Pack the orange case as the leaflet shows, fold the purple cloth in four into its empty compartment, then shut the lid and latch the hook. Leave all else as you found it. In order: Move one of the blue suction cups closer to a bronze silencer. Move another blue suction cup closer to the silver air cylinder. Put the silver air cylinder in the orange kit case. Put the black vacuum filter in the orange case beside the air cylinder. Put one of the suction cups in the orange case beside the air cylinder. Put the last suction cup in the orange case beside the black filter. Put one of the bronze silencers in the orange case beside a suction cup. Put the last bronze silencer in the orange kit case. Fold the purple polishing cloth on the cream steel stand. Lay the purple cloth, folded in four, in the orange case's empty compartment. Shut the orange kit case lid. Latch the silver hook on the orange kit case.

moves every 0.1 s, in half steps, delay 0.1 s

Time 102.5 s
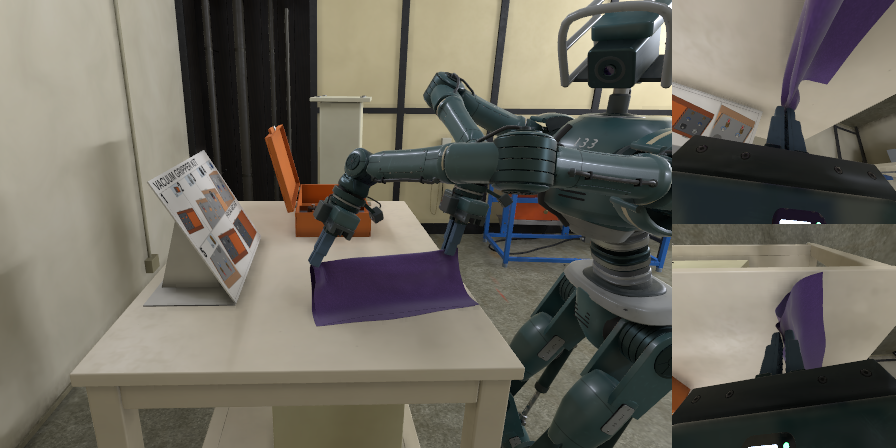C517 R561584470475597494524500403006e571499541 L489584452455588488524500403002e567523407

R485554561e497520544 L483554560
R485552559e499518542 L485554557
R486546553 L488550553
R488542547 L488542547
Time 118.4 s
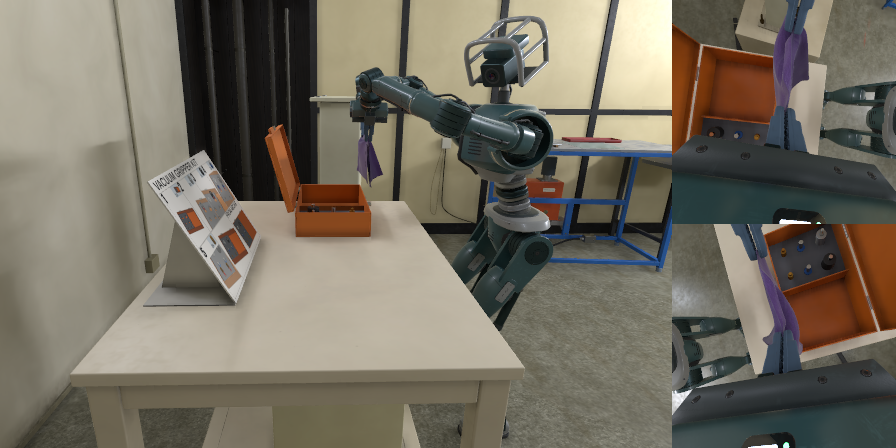C517 R528537642496586450400499506002e582496722 L529538612502587550600501494003e575514530

R448502496500500520500 L448502496500500518500
R428502494499502526500 L428502494499500526500
R414502492498502530500 L416502492498500532500
R410500491498500534500 L413502490498500534500
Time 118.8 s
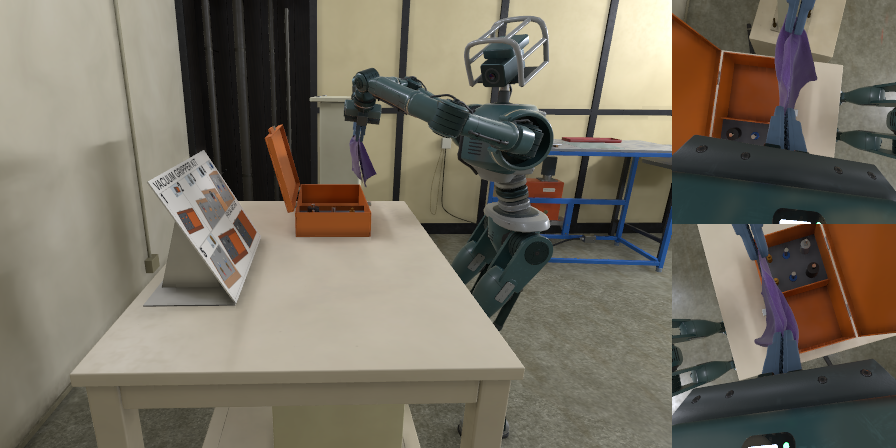C517 R516537641484585450401485507002e579498719 L517539611489586550599516494003e573514533

R410502491498500534500e482508478 L411500489498502534500
R412502494498502534500 L410502491498500532500
R418510494498502532500 L416508492498500530500
R428520496499500528500 L428520496499500528500
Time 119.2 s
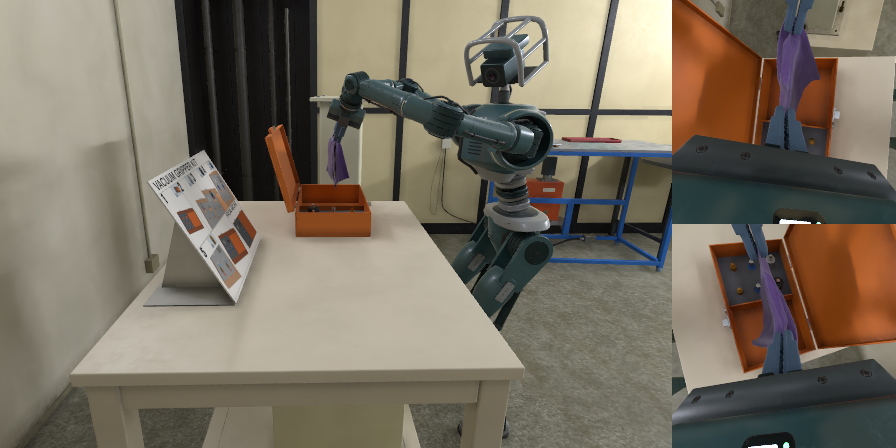C517 R498538640464578449408462507002e574500714 L499539610470582549592538493003e571516537

R447536502500500520500 L450536500500500520500
R467550508 L469550506501500510500
R474554519499502506500 L474554517
R473550525 L471550523500498504500
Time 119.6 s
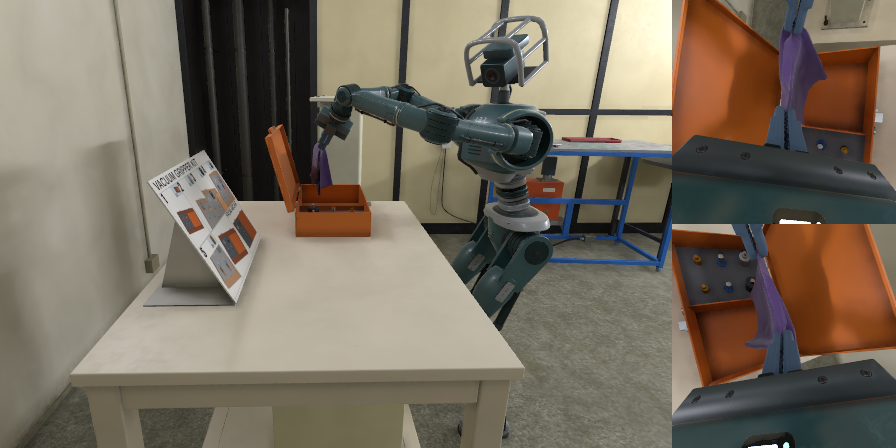C517 R487546640455573449413452507002e571507714 L489547610461578549587549492003e568521539

R482532518500500502500 L480532518
hold
hold
hold
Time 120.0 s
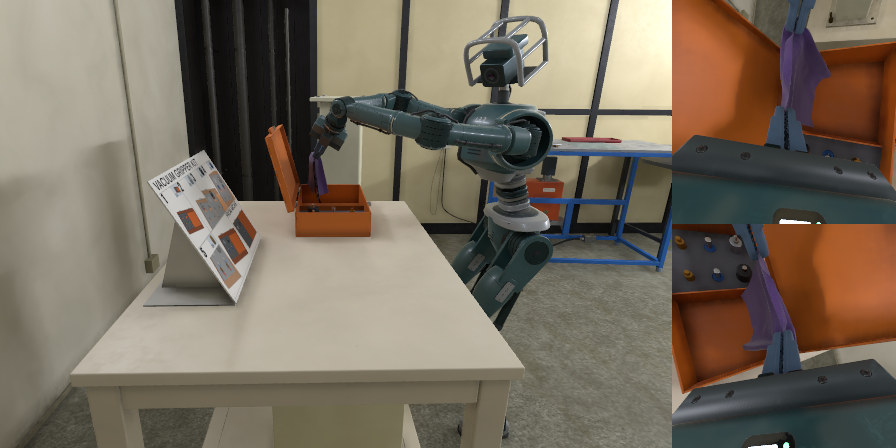C517 R484552643454573449413451508002e571509714 L486553613459577549586550493003e567523542

hold
hold
hold
L500498500
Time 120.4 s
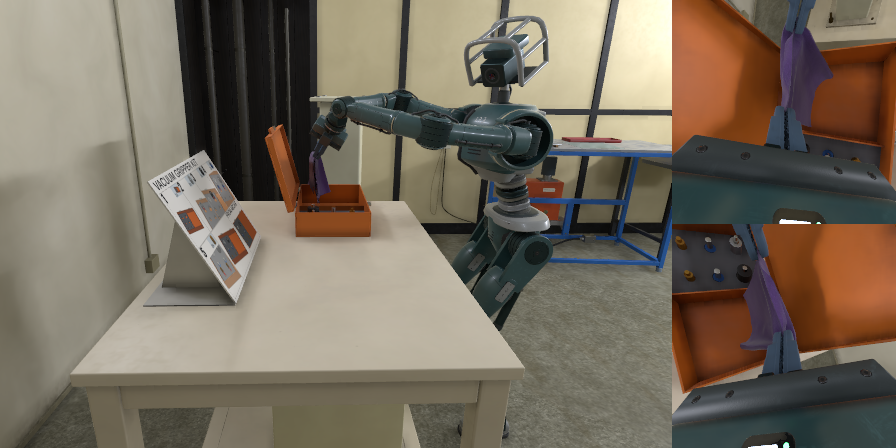C517 R484552643454573449413451508002e571509714 L486553613459577549586550493003e567523542

hold
hold
hold
hold
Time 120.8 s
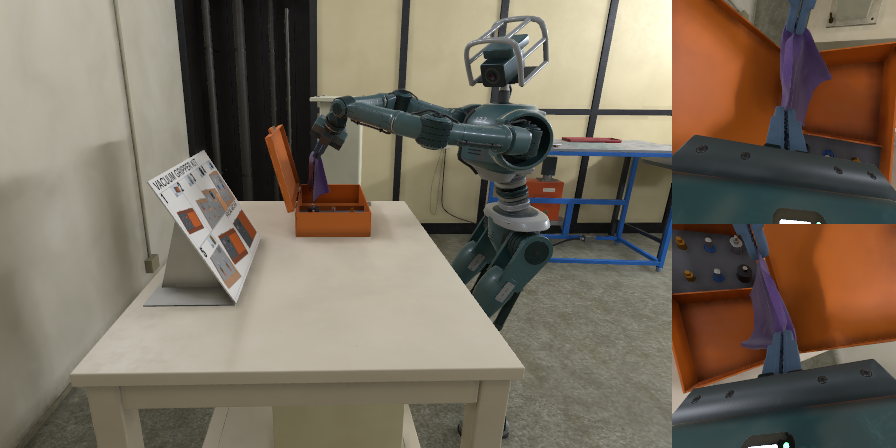C517 R484552643454573449413451508002e571509714 L486553613459577549586550493003e567523542

hold
hold
hold
hold
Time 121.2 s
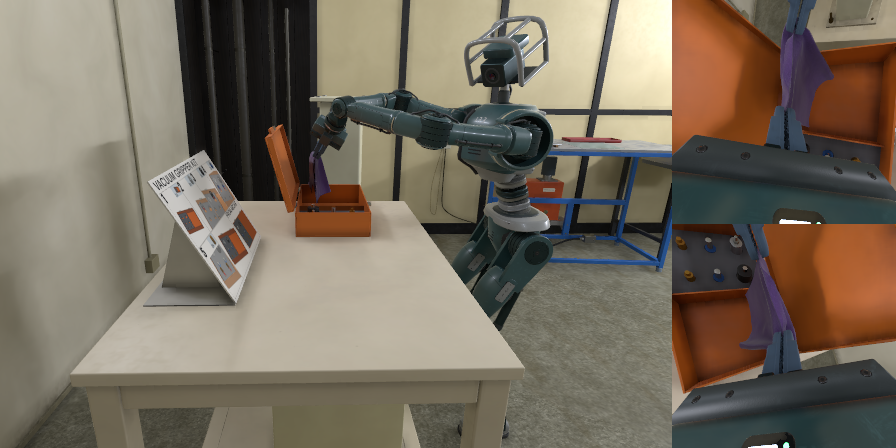C517 R484552643454573449413451508002e571509714 L486553613459577549586550493003e567523542

hold
hold
hold
hold
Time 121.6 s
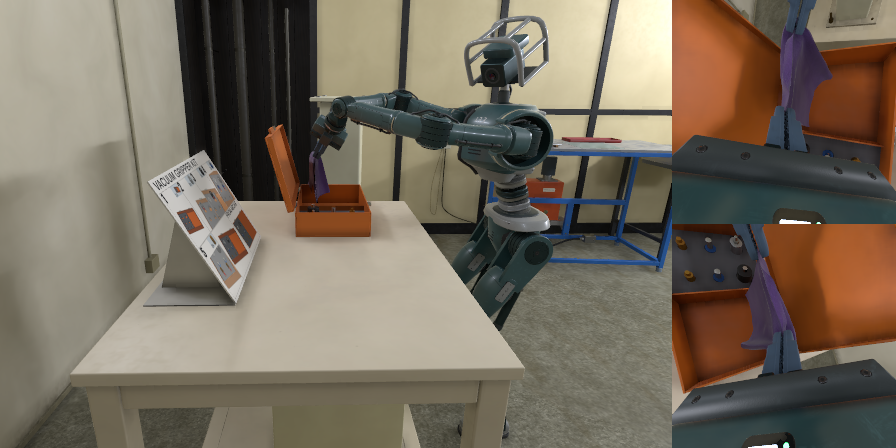C517 R484552643454573449413451508002e571509714 L486553613459577549586550493003e567523542

R494504501499500510500 L492504499501500508500
R486510502500500520500 L486510500500500518500
R480518502498500530500 L478518499499500528500
R475520503500500534500e505498509 L474520499498500536500
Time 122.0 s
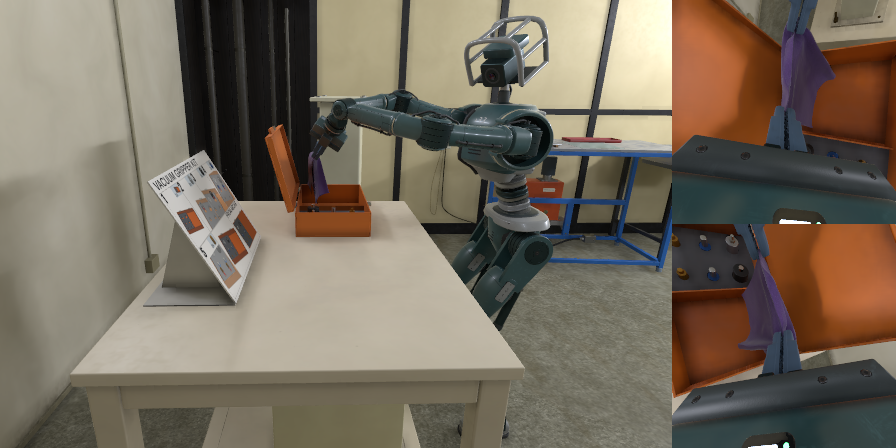C517 R482553644447568449418443508002e571510716 L484554613453573549582557493003e568525539

R473522503500500538500 L472522499498500538500
R473518503498502538500 L474520499500500536500e506514483
R482516502498500530500e499490492 L478516499500500530500
R486512500499500522500e496506498 L482510500499500524500
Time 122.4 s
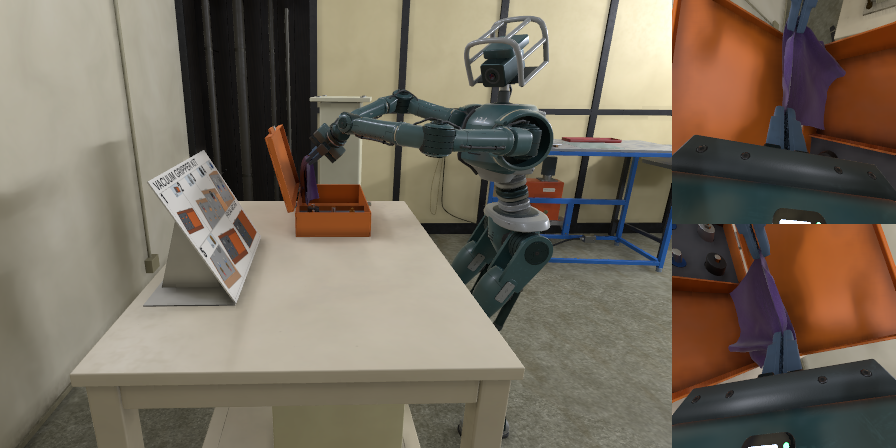C517 R478557644433553449434425508002e572509716 L479558614437561549566575492003e569528536

R490506501500500514500e496512502 L490506499498498514500
R496504502499500506500 L496504500
hold
R500498500 L500502500500500500500
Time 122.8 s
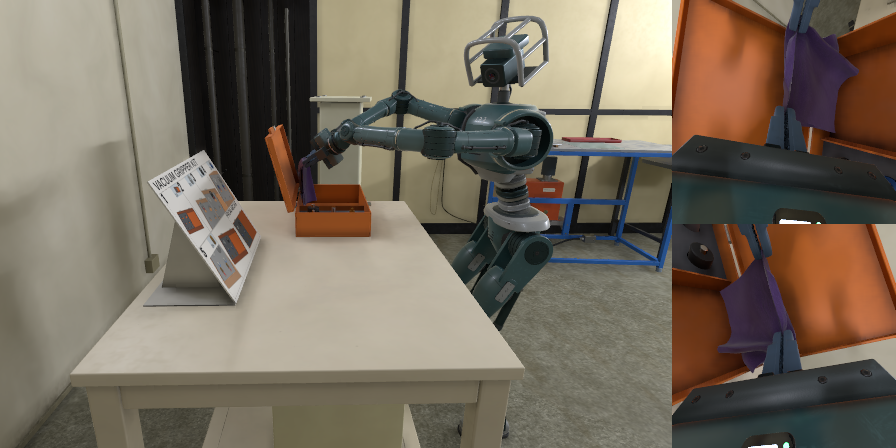C517 R476559644428546448443418508002e571510716 L476560614431553548557582492003e569529535

hold
L500500500
hold
hold
hold
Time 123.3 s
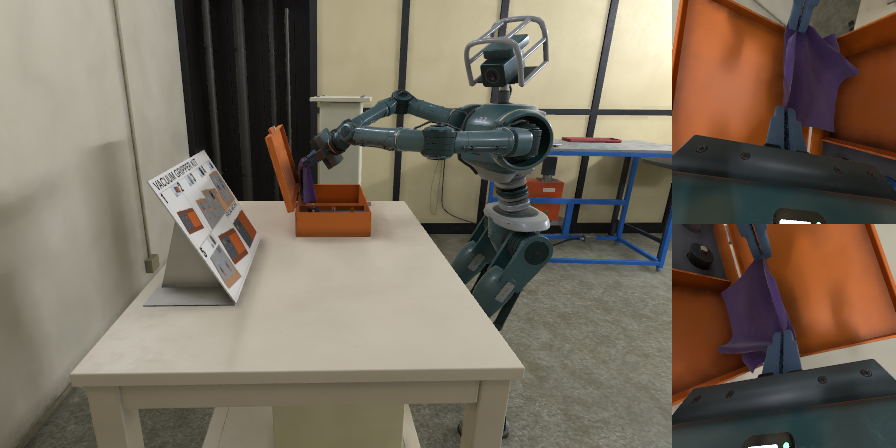C517 R476559644427546448443418508002e571510716 L476560614431553548557582492003e569530535

hold
R500498500 L500498498
R504494496500500498500 L505494495500500498500
R509486493500500496500e504488498 L511486491500500496500
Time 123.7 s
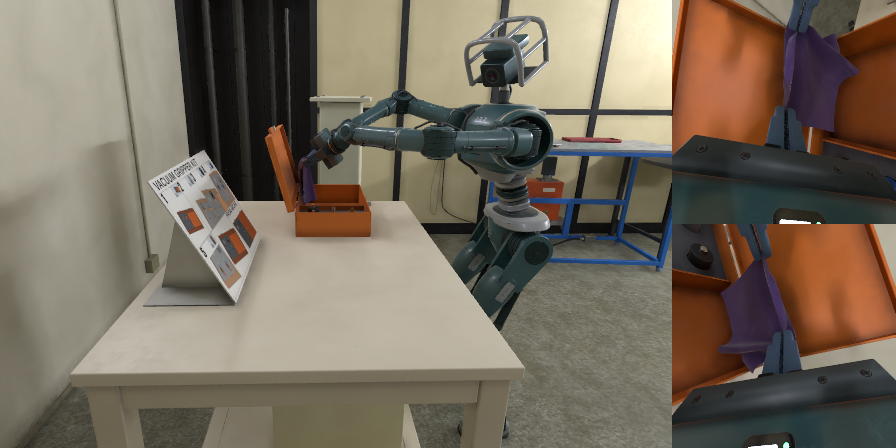C517 R476558644428546448442419508002e571510716 L477559613431554549558581492003e570529535

R514476486501500492500e504490500 L516476486501500492500
R518472484501500490500 L520470482499500490500
R520468482501500490500 L520468480499500490500
R520470482501500490500 L520470480501500490500
